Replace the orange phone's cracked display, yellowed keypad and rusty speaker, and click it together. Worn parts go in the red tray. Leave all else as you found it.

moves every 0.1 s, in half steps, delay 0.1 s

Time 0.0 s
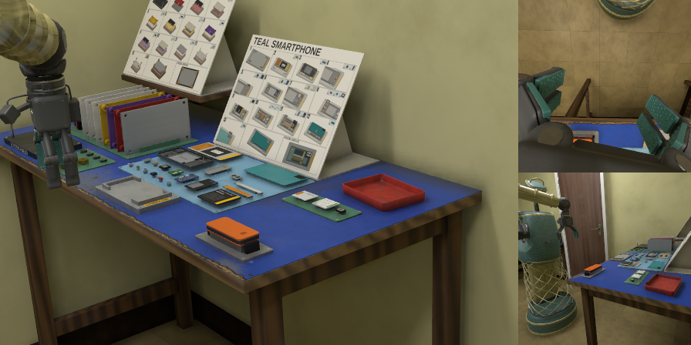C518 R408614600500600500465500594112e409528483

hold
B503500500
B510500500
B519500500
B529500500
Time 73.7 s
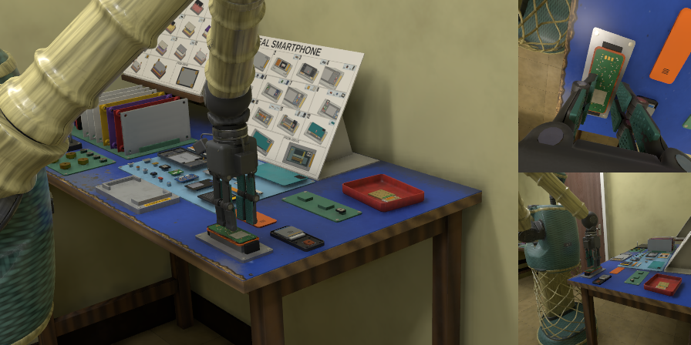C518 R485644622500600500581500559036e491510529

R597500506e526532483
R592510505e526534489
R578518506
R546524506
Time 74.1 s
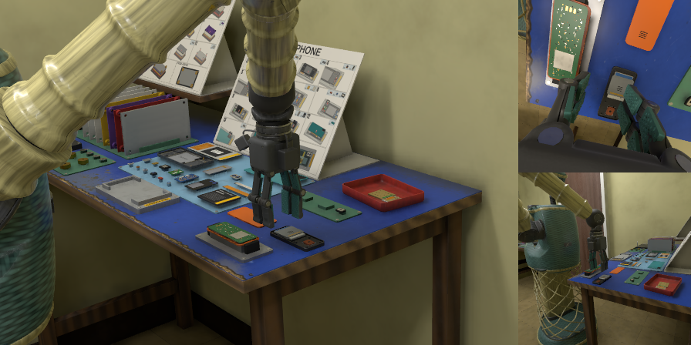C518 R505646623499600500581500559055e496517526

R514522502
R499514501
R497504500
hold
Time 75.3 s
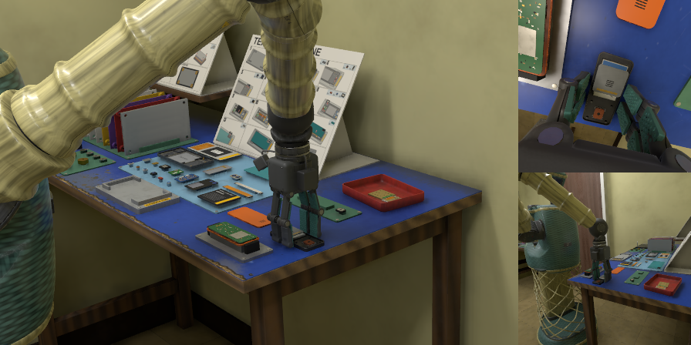C518 R509655623500600500581500559055e500521530

hold
R499498501500500500484
hold
R500500500
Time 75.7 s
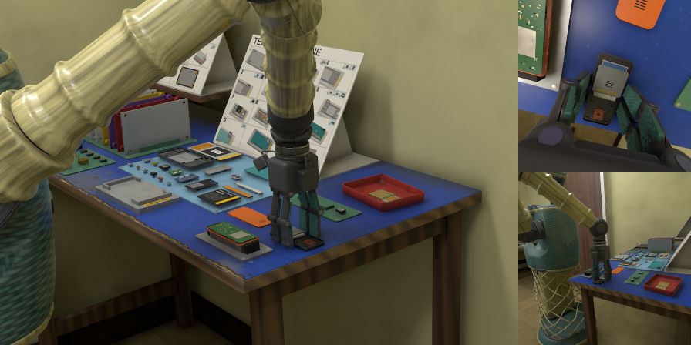C518 R509655623500600500581500559048e500521530

hold
R500494500
R500484500
R492470500
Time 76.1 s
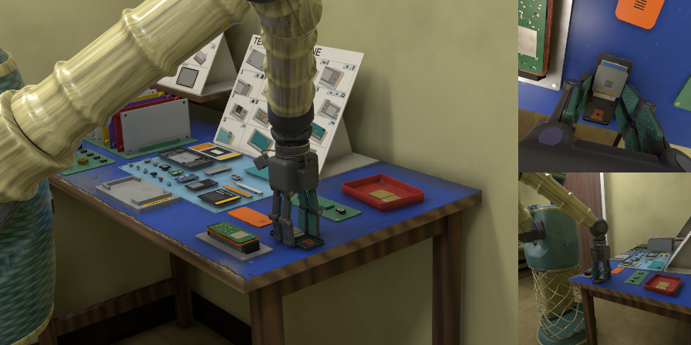C518 R509654623500600500581500559047e499521529

R476456497
R452458497e471462493
R423472496
R408488495
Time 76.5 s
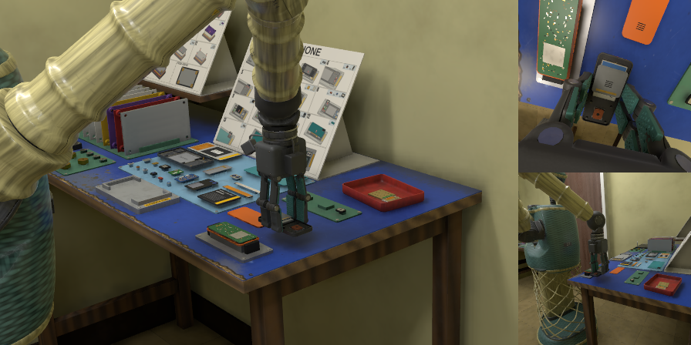C518 R501646623500600501581499559047e496516527

R406498494
R415504493
R435510495e484480526
R459514498e491490525
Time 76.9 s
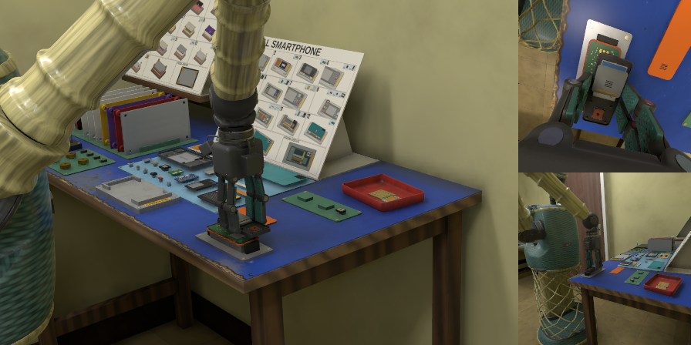C518 R481646622500600500581499559047e489508533

R484516499
R496512499
hold
hold
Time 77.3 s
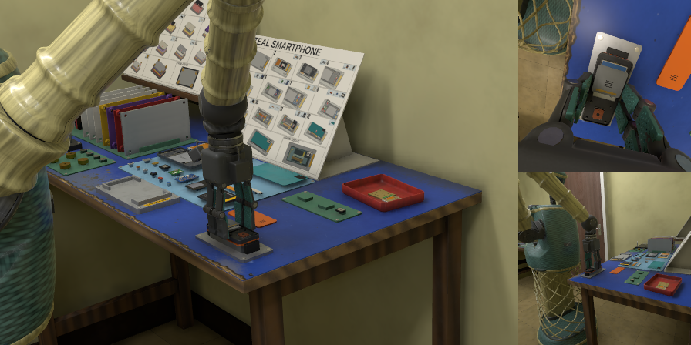C518 R479648621500600500581500559047e489508535

hold
R500514500
R500524500
R500524500
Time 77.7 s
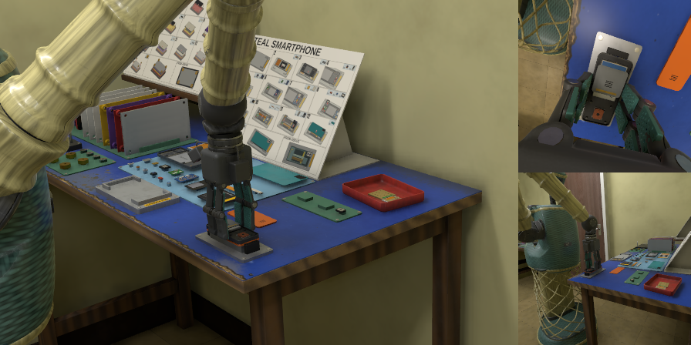C518 R479649621500600500581500559047e489508535

R500520500
R500508500
R500496500
R500494500
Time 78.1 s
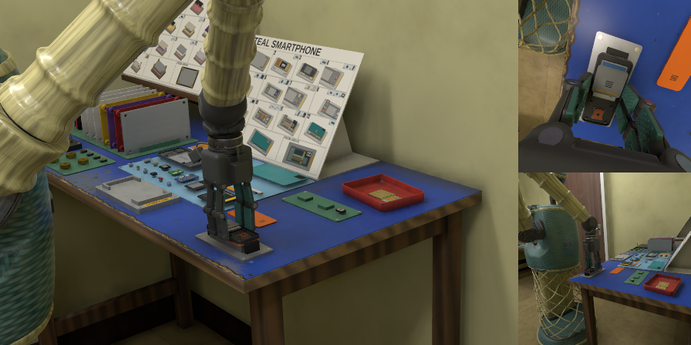C518 R479649621500600500581500559047e489508535

hold
hold
R499496501500500500510
R499500501500500500507
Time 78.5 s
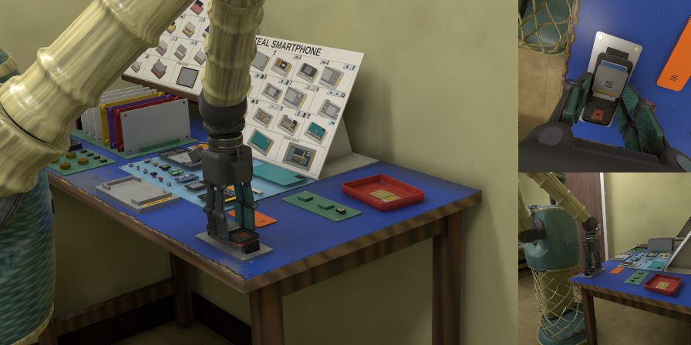C518 R479649622500600500581500559051e489508535

hold
R500502500
R500492500503500503500
R500484497506500505500
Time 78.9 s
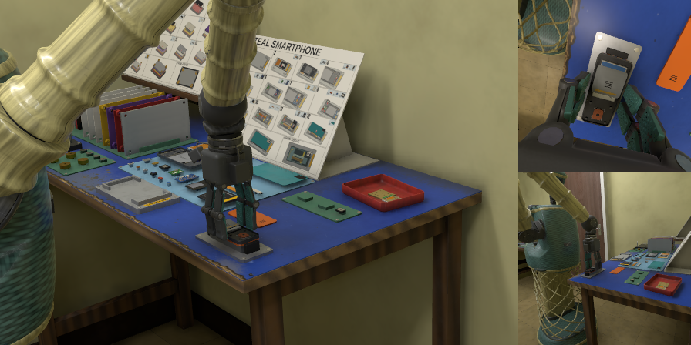C518 R479648622499600501581500559054e490508533

R503480494515500511500
R504480496522500517482
R505478494527500521500
R507478493528500520500
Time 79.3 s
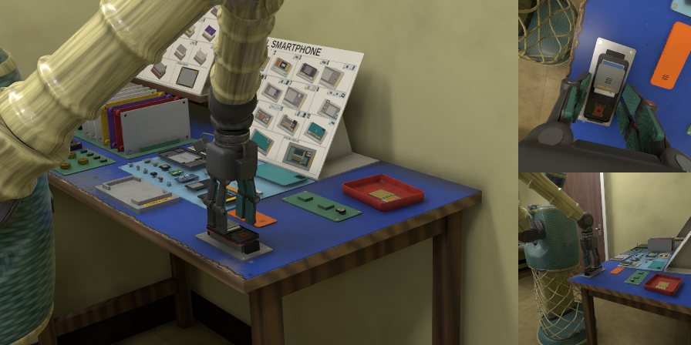C518 R480643621489598516581500559036e494516514

R507482490525500520500
R508486488525500520500
R511492485527500521500
R512494484527500518500
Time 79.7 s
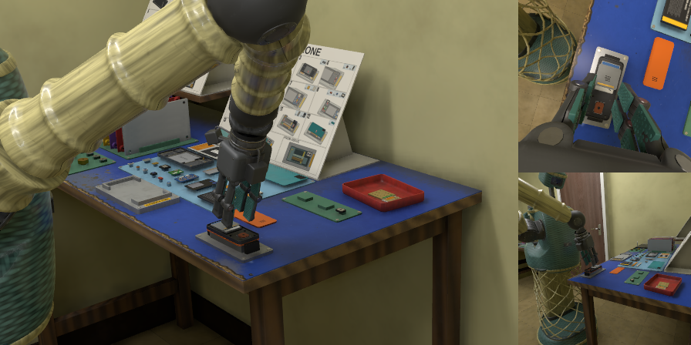C518 R481640618475591534581500559036e498533491

R508498488516500512500
hold
hold
hold
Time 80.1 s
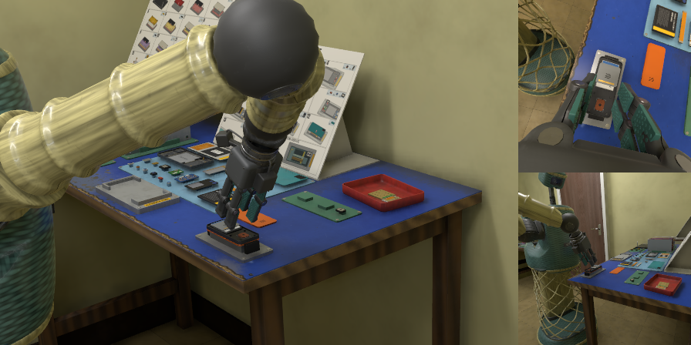C518 R482640617470587540581500559036e499541483

R499508501500500500482e502494510
R499516504
R500520506
R500518503
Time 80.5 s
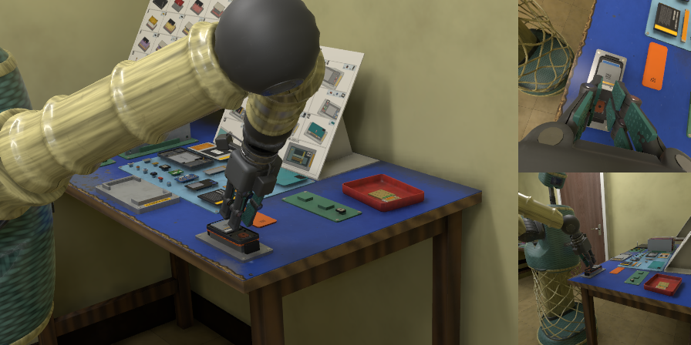C518 R482643617470587540581500559018e500541485

R500516500
R499516499
hold
hold
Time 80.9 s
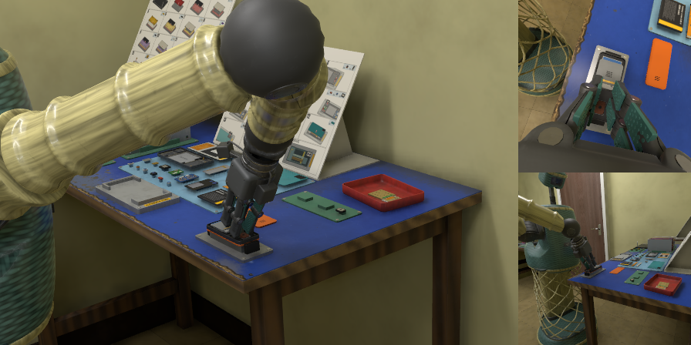C518 R482646617470586541581500559018e501542486

hold
hold
R499504501500500500491
hold
hold
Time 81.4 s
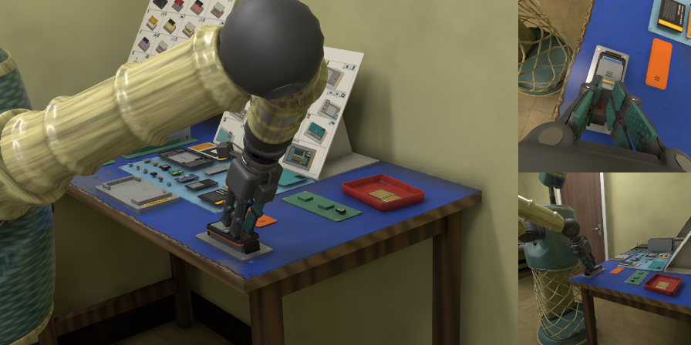C518 R482646617470586541581500559015e501542486

hold
R499496501
R500482500
R512474511
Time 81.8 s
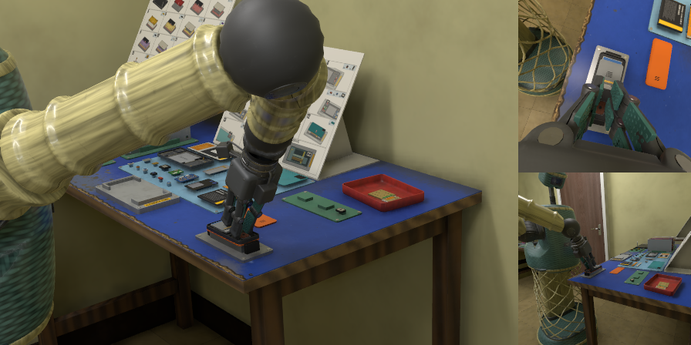C518 R482645617470586541581500559014e500541486

R533476529501500501500
R555486552503502503500
R574494567
R582498573504502501500e530520562
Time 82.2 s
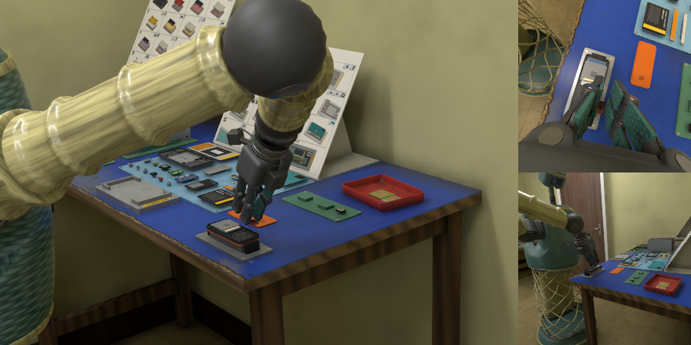C518 R489641623470586541581500559014e503543489

R584498578
R585500576504502501500
R586500577
R585500576504502501500
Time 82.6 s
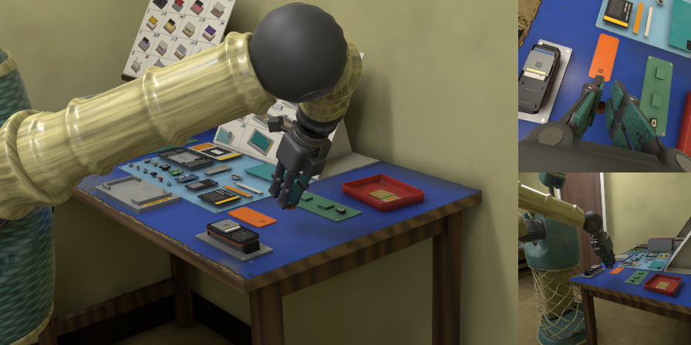C518 R507640639469585543581501558014e510548503

R585498576e522526571
R585500576503502500500e520526574
R585500576503502500500e518530575
R586500577504502501500e517534577
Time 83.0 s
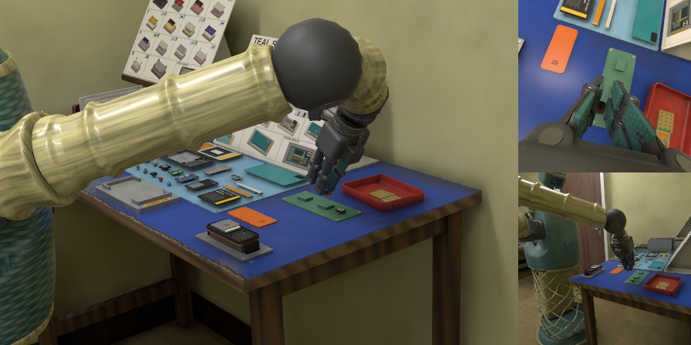C518 R528641657467583545582501558014e516557523

R585500576
R582502573503504500500
R577506569503504500500
R561510555504502498500
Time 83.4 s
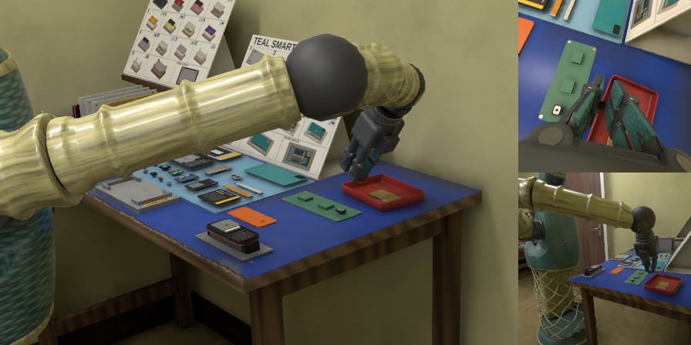C518 R547641672467582547582501557014e519566541

R537516533504502498500
R516514515
hold
R501502501
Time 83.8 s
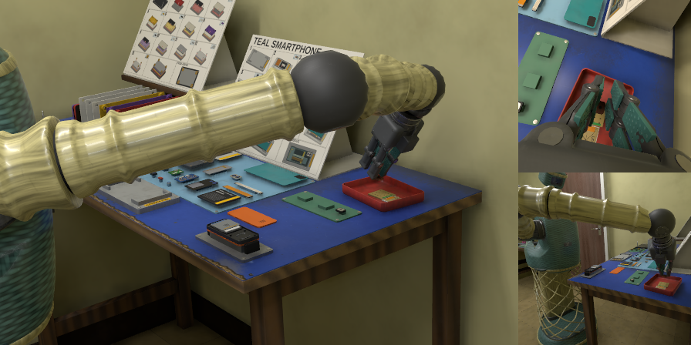C518 R554644679467581549583500556014e520570546

hold
hold
R492504509
R484510521
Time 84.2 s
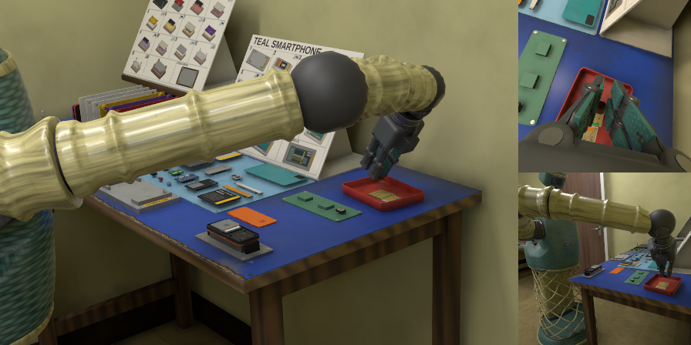C518 R554644679467581549583500556014e520570546

R482524527
R486536522
R492534512501500501500e501514514
R497522503e500508503
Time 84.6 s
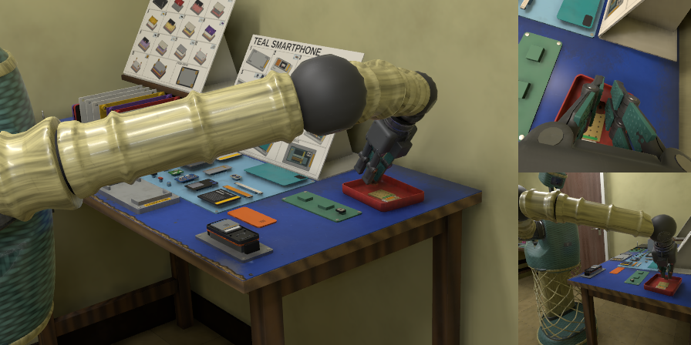C518 R551649683467581548583500556014e520573550

R500510500
hold
hold
R500500500
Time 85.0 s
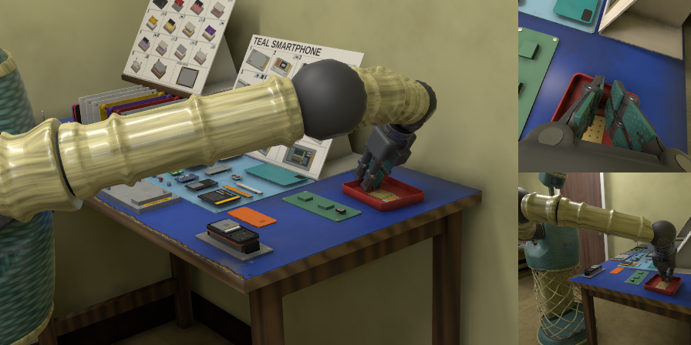C518 R551652684467581549583500556014e520574550

R500498500500500500510
R500498500500500500505
hold
hold
